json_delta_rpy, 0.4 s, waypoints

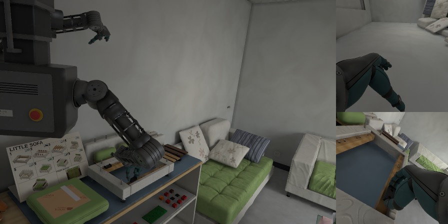R 310 -397 131, 1 1 -100, 74 -67 0, 40, tips 16 20 124, 24 75 125, 7 75 125, -10 43 56. L 530 -138 911, 67 51 -54, -71 65 -27, 96, tips 15 12 123, 21 -106 124, 4 -106 125, -13 -107 122. Base. Camera -883 -467 864, 96 -9 -25, -7 -99 9

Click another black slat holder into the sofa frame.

{"right": {"position": {"x": -0.3, "y": 1.3, "z": -18.8}, "rotation": {"roll": 0.1, "pitch": 0.0, "yaw": 0.0}, "grip": 0.26, "thumb": {"thumb_x": 2.8, "thumb_y": 29.5, "thumb_z": -8.6}, "index": {"index_x": -1.2, "index_y": -15.3, "index_z": -3.1}, "middle": {"middle_x": -0.9, "middle_y": -13.5, "middle_z": -4.1}, "ring": {"ring_x": 0.0, "ring_y": -0.2, "ring_z": 0.0}}, "left": {"position": {"x": -0.2, "y": -0.3, "z": 0.1}}}
